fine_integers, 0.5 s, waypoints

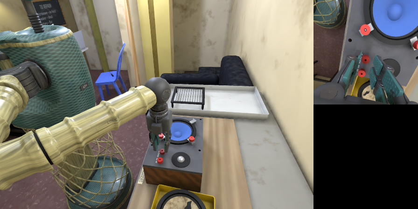R 688 -218 1050, 0 0 -100, 100 5 0, 30. Base. Camera 854 -664 1551, -30 78 -56, 95 31 -8
68783,-21781,105040,21617,22767,-74,2960,0,0,0

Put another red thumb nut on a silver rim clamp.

68817,-21919,101904,21265,23098,-55,2961,3,0,0
